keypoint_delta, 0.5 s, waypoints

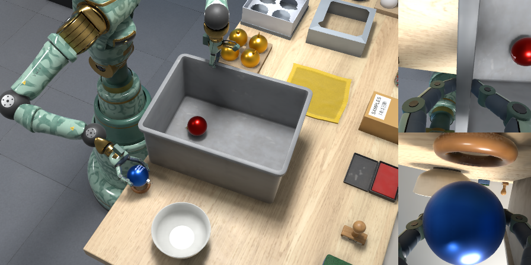R -175 1081 637, 74 25 -62, 60 18 78, 54, tips 0 -33 96, 0 32 97. L 37 957 938, 0 100 0, -38 0 -92, 6, tips 0 9 95, 0 -9 96. Camera 2036, -1 81 59, 100 1 0

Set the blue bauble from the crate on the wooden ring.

R501521501501500498504501506t500498500i500502500 L500498500503501506498501494t500472478i500537457
